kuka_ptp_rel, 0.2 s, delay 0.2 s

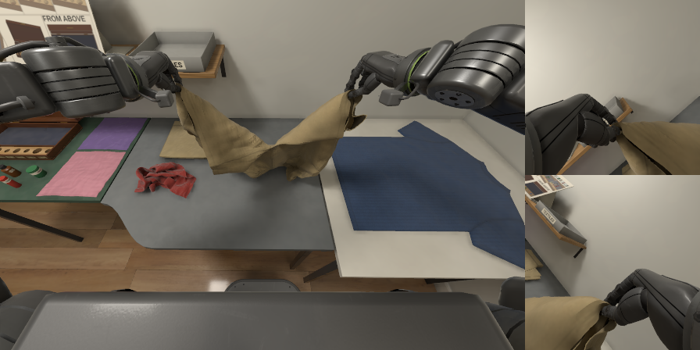R joints 104 72 -84 130 58 -56 54, 512 -203 424, 45 13 -88, 85 26 47, 0, tips 13 33 104, 18 45 106, 8 45 106, -10 38 102, -23 72 92. L joints 133 64 -117 135 44 -62 82, 514 194 428, 52 -5 -85, -85 6 -53, 0, tips 13 -41 103, 17 -51 107, 4 -35 101, -10 -38 103, -24 -40 92. Torso joints 715. Base. Head 0 54. Camera 126 0 635, 58 0 -81, 0 -100 0

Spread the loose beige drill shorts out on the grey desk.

R: PTP_REL {A1 1.57, A2 1.02, A3 2.49, A4 -0.96, A5 2.21, A6 0.54, A7 -1.78}
L: PTP_REL {A1 1.90, A2 1.41, A3 2.26, A4 -1.17, A5 3.29, A6 1.79, A7 -4.23}
